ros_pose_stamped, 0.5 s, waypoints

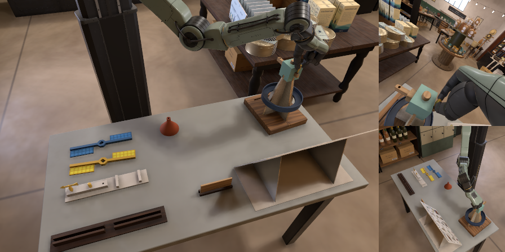R 578 521 311, -10 6 -99, 20 98 3, 0, tips 19 44 148, 22 69 150, 8 55 76, -13 51 68. Camera 1079 -274 876, -58 35 -74, 51 86 0
pose: {position: {x: 0.5775, y: 0.5210, z: 0.3114}, orientation: {x: -0.101, y: -0.993, z: -0.023, w: 0.055}}
gripper: {position: 0.0000}
thumb: {thumb_x: 0.0192, thumb_y: 0.0435, thumb_z: 0.1484}
index: {index_x: 0.0216, index_y: 0.0688, index_z: 0.1499}
middle: {middle_x: 0.0081, middle_y: 0.0545, middle_z: 0.0760}
ring: {ring_x: -0.0133, ring_y: 0.0513, ring_z: 0.0678}

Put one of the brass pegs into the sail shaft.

pose: {position: {x: 0.5779, y: 0.5206, z: 0.3037}, orientation: {x: -0.102, y: -0.993, z: -0.018, w: 0.062}}
thumb: {thumb_x: 0.0202, thumb_y: 0.0541, thumb_z: 0.1447}
index: {index_x: 0.0227, index_y: 0.0588, index_z: 0.1465}
middle: {middle_x: 0.0081, middle_y: 0.0545, middle_z: 0.0759}
ring: {ring_x: -0.0133, ring_y: 0.0504, ring_z: 0.0683}
